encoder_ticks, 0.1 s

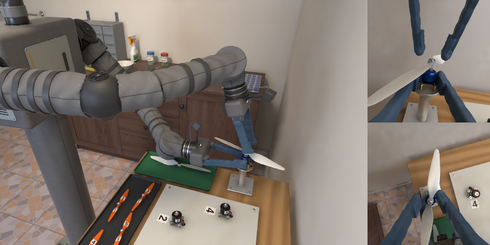R joints 89 2 -85 50 -142 100 30, 734 -7 170, 33 -6 -94, -19 -98 0, 32. L joints 36 10 -60 82 -38 -58 -78, 723 -8 110, 100 -9 2, -9 -100 0, 27. Camera 683 -633 608, -20 83 -52, 97 24 0
3056,2065,1081,2620,431,3181,2387,32,2459,2159,1368,2975,1617,1384,1163,27

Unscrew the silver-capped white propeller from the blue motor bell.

3057,2045,1073,2591,417,3199,2442,32,2459,2160,1368,2976,1619,1385,1161,0
